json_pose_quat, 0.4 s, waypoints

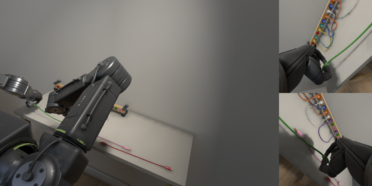R 464 -13 56, 0 -33 -94, 100 -1 0, 2, tips 15 28 90, 15 48 91, 6 37 54, -9 35 49, -18 34 44. L 466 286 55, 1 33 -95, -100 2 0, 3, tips 15 -27 90, 15 -47 92, 6 -37 54, -8 -34 49, -18 -34 44. Base. Camera -75 -405 647, 84 23 -50, 35 -92 16
{"right": {"position": [0.464, -0.013, 0.056], "rotation": [0.119, 0.701, 0.693, -0.120], "gripper": 0.002, "thumb": [0.015, 0.028, 0.090], "index": [0.015, 0.048, 0.091], "middle": [0.006, 0.037, 0.054], "ring": [-0.009, 0.035, 0.049], "little": [-0.018, 0.034, 0.044]}, "left": {"position": [0.466, 0.286, 0.055], "rotation": [0.118, -0.692, 0.703, 0.115], "gripper": 0.003, "thumb": [0.015, -0.027, 0.090], "index": [0.015, -0.047, 0.092], "middle": [0.006, -0.037, 0.054], "ring": [-0.008, -0.034, 0.049], "little": [-0.018, -0.034, 0.044]}, "base": [0.000, 0.000, 0.000]}

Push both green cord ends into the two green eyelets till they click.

{"right": {"position": [0.466, -0.016, 0.055], "rotation": [0.114, 0.701, 0.694, -0.117], "gripper": 0.000, "thumb": [0.015, 0.032, 0.088], "index": [0.015, 0.045, 0.090]}, "left": {"position": [0.468, 0.282, 0.055], "rotation": [0.119, -0.692, 0.703, 0.118], "gripper": 0.000, "thumb": [0.015, -0.030, 0.089], "index": [0.016, -0.044, 0.090], "middle": [0.006, -0.038, 0.054]}, "base": [0.029, -0.057, 0.000]}
